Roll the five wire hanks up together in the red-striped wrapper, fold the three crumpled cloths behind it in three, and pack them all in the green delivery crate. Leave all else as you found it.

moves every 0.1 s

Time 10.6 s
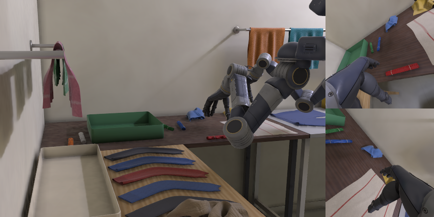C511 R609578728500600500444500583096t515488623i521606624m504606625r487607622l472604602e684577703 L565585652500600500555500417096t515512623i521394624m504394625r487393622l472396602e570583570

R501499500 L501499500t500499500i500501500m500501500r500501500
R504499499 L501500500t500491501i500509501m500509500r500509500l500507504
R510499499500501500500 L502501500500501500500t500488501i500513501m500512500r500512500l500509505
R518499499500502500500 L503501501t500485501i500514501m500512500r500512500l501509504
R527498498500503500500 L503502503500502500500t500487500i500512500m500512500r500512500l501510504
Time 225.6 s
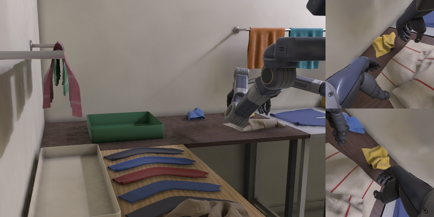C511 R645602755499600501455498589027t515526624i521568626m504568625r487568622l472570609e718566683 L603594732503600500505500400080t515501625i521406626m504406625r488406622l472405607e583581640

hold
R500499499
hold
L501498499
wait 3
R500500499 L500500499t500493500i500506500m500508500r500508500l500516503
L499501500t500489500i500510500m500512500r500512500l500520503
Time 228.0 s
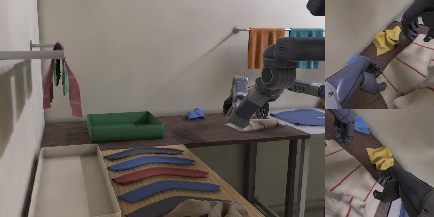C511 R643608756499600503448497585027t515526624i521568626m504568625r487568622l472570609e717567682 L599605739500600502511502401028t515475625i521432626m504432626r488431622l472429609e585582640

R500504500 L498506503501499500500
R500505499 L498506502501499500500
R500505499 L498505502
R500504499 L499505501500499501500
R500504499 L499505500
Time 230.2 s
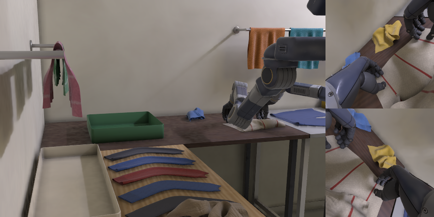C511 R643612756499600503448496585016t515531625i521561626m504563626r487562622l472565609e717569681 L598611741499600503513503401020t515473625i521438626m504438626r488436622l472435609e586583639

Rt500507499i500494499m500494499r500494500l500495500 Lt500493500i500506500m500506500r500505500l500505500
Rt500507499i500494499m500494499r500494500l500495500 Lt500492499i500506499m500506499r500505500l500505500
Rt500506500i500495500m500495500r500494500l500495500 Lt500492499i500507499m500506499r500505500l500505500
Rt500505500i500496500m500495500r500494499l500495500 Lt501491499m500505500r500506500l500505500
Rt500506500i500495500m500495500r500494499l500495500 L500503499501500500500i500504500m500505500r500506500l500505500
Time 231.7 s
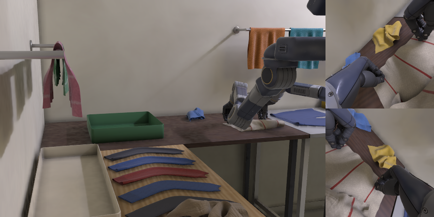C511 R643612756498600503448496585000t514544625i523550626m504549625r487547621l472549609e717569681 L598611741499600504513504401000t514458625i521450626m504453626r488453622l472451609e586583639

hold
hold
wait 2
R500496500 L500497499
R501492500 L500492499
R500492500m501496498 L500492500
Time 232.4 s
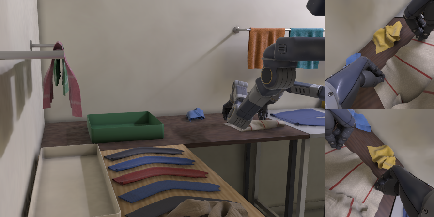C511 R643610757499600503448497585000t514544625i523550626m504549625r487547621l472549609e717568681 L598610741499600504513504401000t514457625i522451625m504453626r488453622l472451609e586583639

R500495498
L500498498
R501499499t501499499i498501500m500502500r500504500l500503500 Lt501499499i499499500m500497499r500496500l500498500
Ll500496500
Rm500501500l500503500
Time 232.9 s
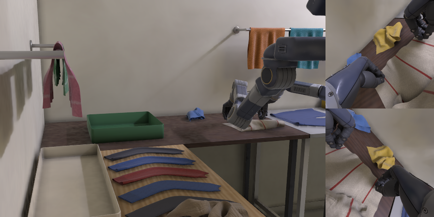C511 R643610756499600503448496585000t514541625i521552626m504550625r487550621l472552609e717568682 L598609741499600504513504401000t514460625i521451625m504450625r488450622l472448609e586583639

Rt501507497i500496498m500499499 Lt501496499i499500500
Rt501506499i500497499
R500499497t501501500i500501500m500504501r500504501l500504501 L500499498t501499500i500495501m500496501r499495500l500496501
R500498496t501487501i500513501m500512501r500513502l499515502 L500498496t501512500i501482502m500488501r499485501l498487502
R500498496t501474500i500521500m500523501r500523501l500524500 L500498496t501521500i501477501m500477501r500475501l499478501
Rt500474500i500523500m500525500r500524500 Lt501524499i500477499m500476500r501477499l500481500
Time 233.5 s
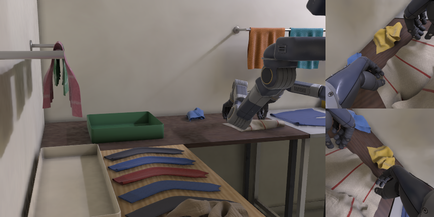C511 R643609755499600503448496585017t515531625i521563626m504563626r487564623l471567611e717568681 L598609740499600504513504401018t515470625i522436627m504437626r487434623l470434611e586583639

Ri500516499m500517499r500516499l501510499 Lt500516499i499485498l501489499
Rl501507499 Ll502492498
Lr500498500
Li500499500
hold
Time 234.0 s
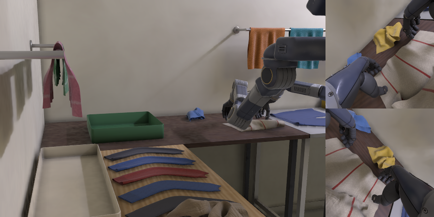C511 R643609755499600503448496585050t515514625i521579625m504580625r487580622l473581609e717568681 L598609740499600504513504401049t515486624i521421625m504421626r488420622l473419609e586583639

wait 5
R500501499 L500501499
R500503499 L500503499
R501504499 L500504498
R501504499 L500504499
R500504499 L500503499
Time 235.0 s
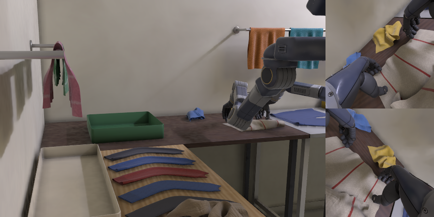C511 R643611755499600503448496585050t515514625i521579625m504580625r487580622l473581609e717569681 L598611740499600504513504401050t515486624i521421625m504421626r488420622l473418609e586584638

R500503498 L501503499
R500502498 L500502499
L500502499
L500502499
Rt501500499
Rt501503499i500498500m500499500r500498500l500498500 Lt501498500i500502500m500502500r500502500l500502500
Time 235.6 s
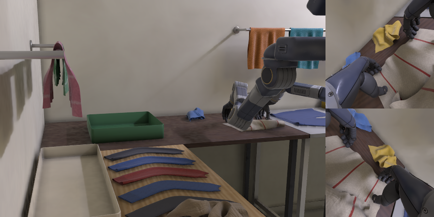C511 R643612755499600503448497585050t514514624i521579625m504580625r487580622l473581609e717569681 L598611740499600504513504401050t515486624i521421625m504421626r488420622l473419609e586584638

R500501500499499500500t501511500i500490500m500490500r500490500l500490500 L500502499499500500500t501490500i500510500m500511500r500510500l500511500
Rt501512500i500489500m500488500r500488500l500489500 L500502499498500500500t501496500i500502500m500501500r500506500l500506500
R500501500499500500500t501502500i500499500m500501500r500495500l500495500 L500502500498500500500t501491499i500503499m500501499r500506500l500505500
Rt500507499i500497499m500500499r500495500l500496500 Lt501486498i500505499m500503499r500505500l500504500
Rt501512498i499494499m500498500l500496500 L500501499t501485497i500507499m500505499
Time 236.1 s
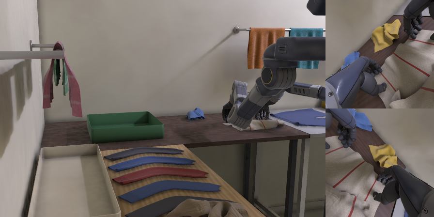C511 R643612755499600501447498585036t515522624i521571625m504574625r487570622l472571609e717569681 L598612740499600501513501401035t516477624i521428625m504427625r488429622l473428609e586583639

R500500499t501514498m500495500
Ri500495499m500496500r500498500 Lt500494499i500505500m500504500r500503500l500503500
Rt500507498i500496499m500496499r500497500l500497500 Lt500497500i500504500r500503500l500503500
Rt499492502i500503501m500498500r500499500l500499500 Lt499508503i500498501m500499501r500501500l500500501
Rr500503500l500503500 Lt499506502i500498500m500499500r500503500l500503500
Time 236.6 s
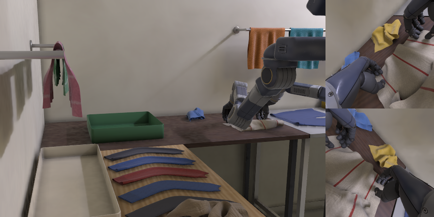C511 R643612755499600501447498585015t516535622i521563624m504567624r487565622l472566609e717569681 L598612740499600501513501401018t516467623i521435625m504432625r488434622l472432609e586583639

Lt500499500i500501500m500501500r500503500
Rt499495501 Lt500495499i500503500
L500499499t500496499
Lt500499500m500501500r500501500l500501500
Rt500497500 Lt500502501r500501500l500502500
Lt500503501r500501500
Lr500501500
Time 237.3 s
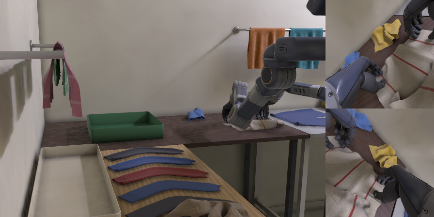C511 R643612755499600501447498585026t515526624i521567625m504567625r487568622l472570609e717569681 L598612740499600501513501401017t515467623i521436625m504433625r488438622l472436609e586583639

Rt500498501 Li500499500r500501500l500501500
Lt500501500
Lt500501500
R500499499 L501501500
R501498499500500501500 L502501500t500501500
R501496500499500502500 L503502500
R501494500499500502500t500501500 L504502500500500499500
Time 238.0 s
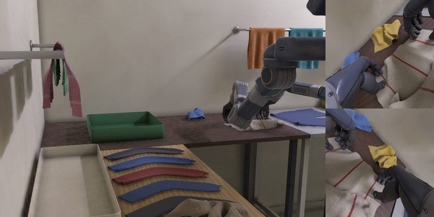C511 R643611755497600500447498585027t515524625i521567625m504567625r487568622l472570609e717569681 L599612740499600501513501401020t514470624i521435625m504434625r488439622l472437609e586583639

R502492501499500503500 L505502501
R503491501498500504500 L506502501t501501501
R504490502497500504500 L507502501
R505490503497499504500 L506502501
R506490503497499504500 L506502501
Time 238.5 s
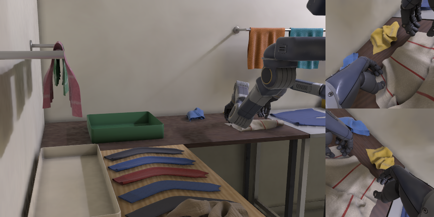C511 R644606756490599496447498585026t515526625i521567625m504567625r487568622l472570609e718568682 L601612741500600501513501401021t513470624i521435625m504434625r488439622l472437609e588582641

R506491503497499504500 L506502501
R506492504496499505500 L505500501
R506491504496499505500 L503498500
R506491503497499505500 L501495500
R506491503497498505500 L500492500
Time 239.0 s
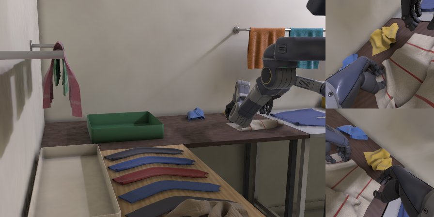C511 R647602759482598489445499584026t515526625i521567625m504567625r487568622l472570609e719566682 L603611742500600501513501401021t515471624i521435625m504434625r488439622l472437609e588582642

R507491503497499504500 L500490501500500500500t500503500i500498501m500499501r500493500l500493500
R506491503497499504500 L500489503498500500500
R505493502497499504500 L500488505496500500500
R504495501498499503500 L500486506494500499500
R503496501498499502500 L500486506494500499500
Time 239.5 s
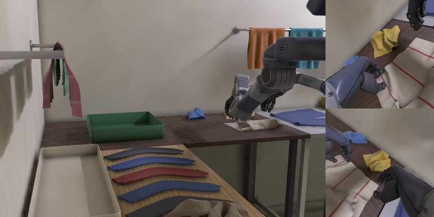C511 R650598760475596483443500582026t515526625i521567625m504567625r487568622l472570609e719564683 L603604745501600494513494401026t515473624i521433626m504433626r488432622l472430609e589575647

R502496500 L500486506495500499500
R500497499500500501500 L500491503496500500500
hold
L500499498500500500500
hold
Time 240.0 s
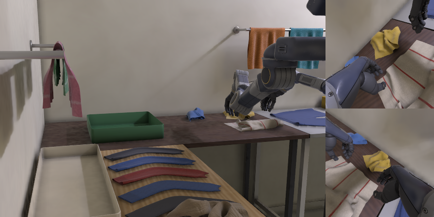C511 R650598761474595483443500582026t515526625i521567625m504567625r487568622l472570609e719564683 L603601746501599489513489401026t515473624i521433626m504433626r488432622l472430609e590570651

Lt500502500i500498500m500499500r500499500l500499500
L500500500t500510500i500490500m500491500r500491500l500490500
L501500500t500517500i500483500m500484500r500487500l500484500
L502500501499500500500m500486500r500487500l501487500
L503500501498500500500r500491500
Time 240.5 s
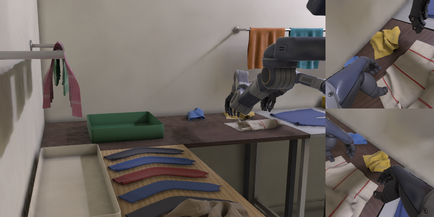C511 R650598761474595483443500582026t515526625i521567625m504567625r487568622l472570609e719564683 L603602746501599488513488402057t515489624i521417626m504417626r488418622l473415609e591569652

L505499502498500499500l500497500
L506500502497500499500l500499500
L506501502497500500500
L505500503497500500500
L505500503
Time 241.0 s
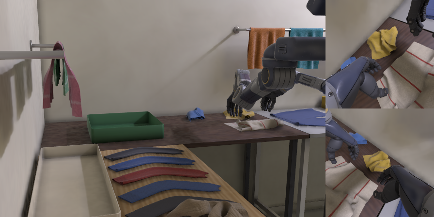C511 R650598761474595483443500582026t515526625i521567625m504567625r487568622l472570609e719564683 L606602748502598483513483402060t515491624i521416626m504416626r488415622l473414609e594564655

L505500502498500500500
L505502501497500500500
L504503501
L503505500499500500500
L502506499
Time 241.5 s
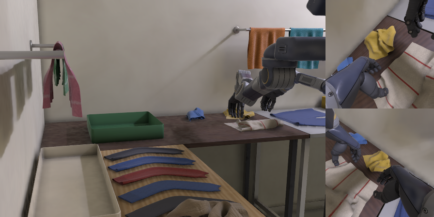C511 R650598761474595483443500582026t515526625i521567625m504567625r487568622l472570609e719564683 L609604749502598479513479403060t515491624i521416626m504416626r488415622l473414609e597560658

L502507499
L501508498
L501508497
L501508497
L500506497
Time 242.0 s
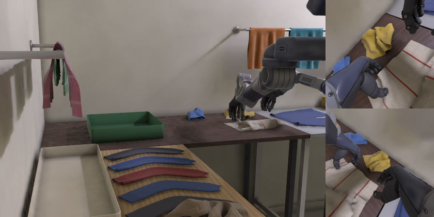C511 R650598761474595483443500582026t515526625i521567625m504567625r487568622l472570609e719564683 L609609749503598479513479403060t515491624i521416626m504416626r488415622l473414609e598562657

L501504496
L501502495
L501502493
L500502493
L500502493
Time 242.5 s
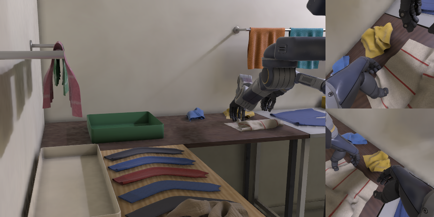C511 R650598761474595483443500582026t515526625i521567625m504567625r487568622l472570609e719564683 L610610747503598480513480403061t515491624i521414626m504416626r488415622l473414609e597565655

L500502494i501502499
L500502495
hold
hold
Lt500497500i500504501m500503500r500502500l500502500
L500502498t500495500i499506501m500505500r500505500l500504500
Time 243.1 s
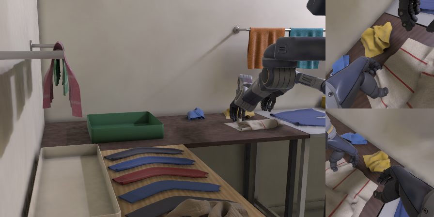C511 R650598761474595483443500582026t515526625i521567625m504567625r487568622l472570609e719564683 L610610747502598480513480403057t515489624i522418625m504417625r488416622l473415609e597566655

L500502498500500500500t500495500m500505500l500504500
L499502498t500495500i500505500m500505500r500505500l500504500
L499502498500500500500t500496500i500505500m500505500r500505500l500504500
L499502498501500500500t500496500i500506500m500505500r500505500l500504500
L499502498t500496500i500505500m500505500r500505500l500504500
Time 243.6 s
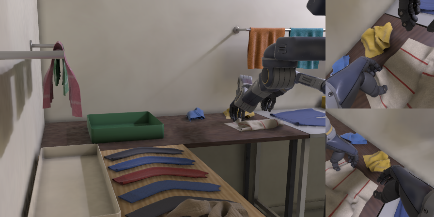C511 R650598761474595483443500582026t515526625i521567625m504567625r487568622l472570609e719564683 L610610747502598482513482403042t515483624i521426626m504425625r488424622l473422609e596567654

Lt500496500i500506500m500505500r500505500l500504500
L499501498500500500500t500496500i500506500m500505500r500506500l500504500
L499501499t500496500i500506500m500505500r500506500l500504500
L499501499501500500500t500496500i500506500m500505500r500506500l500504500
L499501498t500496500i500506500m500505500r500506500l500505500
